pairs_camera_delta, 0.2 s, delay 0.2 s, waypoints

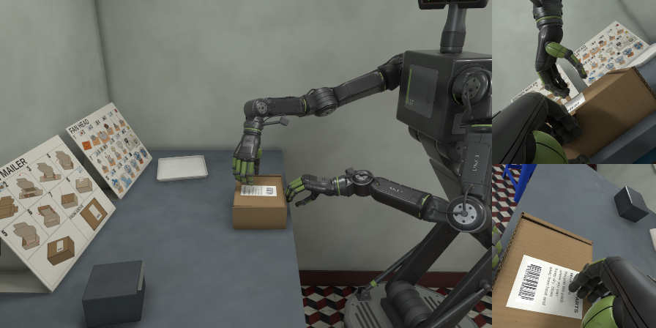R 24 41 1261, 7 88 48, -36 47 -81, 51, tips 15 14 124, 21 80 125, 4 80 125, -12 80 122, -27 82 109. L 158 116 1245, -62 67 40, 76 64 11, 22, tips 15 -28 124, 21 -65 125, 3 -65 125, -12 -66 122, -27 -68 109. Base. Camera 605, -2 -93 -36

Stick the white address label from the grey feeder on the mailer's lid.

R: position x=-9 y=+13 z=+6 rotation rx=-0.1 ry=-0.1 rz=-0.1 grip=+1 thumb thumb_x=+0 thumb_y=+1 thumb_z=+1 index index_x=+0 index_y=+0 index_z=+0 middle middle_x=+0 middle_y=+0 middle_z=+0 ring ring_x=+0 ring_y=+0 ring_z=+0 little little_x=+0 little_y=+1 little_z=+0 | L: position x=+0 y=+0 z=+0 grip=-1 thumb thumb_x=+0 thumb_y=+0 thumb_z=+0 middle middle_x=+1 middle_y=+0 middle_z=+0 ring ring_x=+0 ring_y=+0 ring_z=+0 little little_x=+0 little_y=+0 little_z=+0 | base forward=+0 left=-1 turn_left=+0.0
